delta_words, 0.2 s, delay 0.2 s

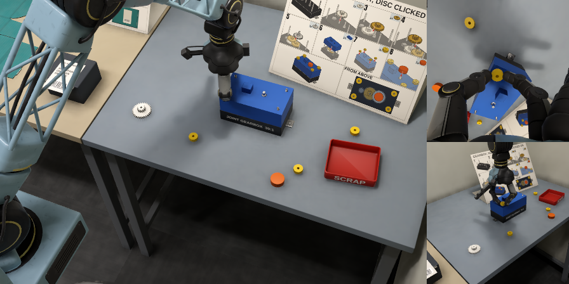R -42 1171 1040, 0 100 0, 0 0 100, 19, tips 0 -24 175, 30 126 156, 0 19 178, -30 126 155. Base. Camera 1291, -5 80 59, 100 6 0

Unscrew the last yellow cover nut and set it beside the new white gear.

R down 1 near 1 ccw 46 close 15t500508497m500486495r500499500 B500500500
